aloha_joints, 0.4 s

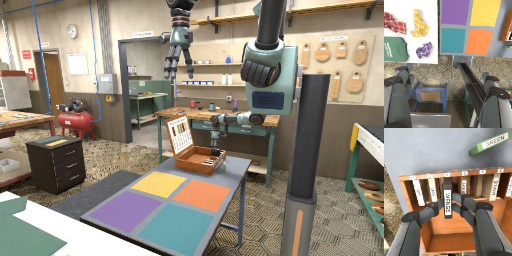R joints 11 29 70 29 -83 -99, 462 -463 914, 1 0 -100, 2 100 0, 10, tips 0 -14 145, 12 14 146, -12 13 147. L joints 19 145 127 -33 78 -70, 315 327 1462, 0 0 -100, 0 -100 0, 126, tips 0 75 145, 12 -74 147, -12 -74 147. Torso joints 928. Base. Camera -45 986 1458, 42 -87 -24, -90 -44 0
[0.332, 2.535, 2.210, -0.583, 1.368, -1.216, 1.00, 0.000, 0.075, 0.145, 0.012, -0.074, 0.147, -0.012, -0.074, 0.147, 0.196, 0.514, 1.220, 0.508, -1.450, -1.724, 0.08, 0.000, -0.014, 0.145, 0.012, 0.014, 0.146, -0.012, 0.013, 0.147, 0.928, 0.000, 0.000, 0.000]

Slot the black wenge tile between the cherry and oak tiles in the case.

[0.332, 2.534, 2.210, -0.583, 1.368, -1.215, 1.00, 0.000, 0.075, 0.145, 0.012, -0.074, 0.147, -0.012, -0.074, 0.147, 0.198, 0.507, 1.208, 0.499, -1.437, -1.728, 0.00, 0.000, 0.002, 0.138, 0.012, 0.002, 0.142, -0.012, -0.001, 0.141, 0.928, 0.000, 0.000, 0.000]
